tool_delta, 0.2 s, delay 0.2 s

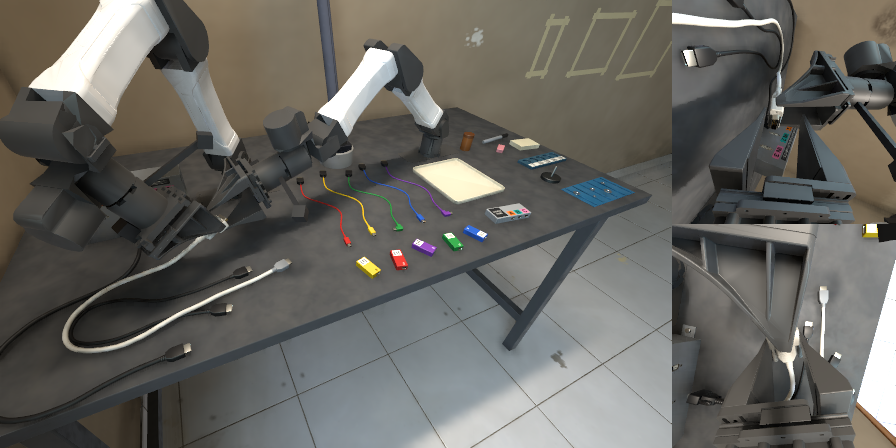R -204 341 429, 41 87 26, 73 -15 -66, 38. L -191 334 436, -82 31 -48, -29 -95 -12, 45. Camera 437, 2 62 78, 100 -3 0

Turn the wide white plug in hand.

R500500500500500500490 L499487506502500500500
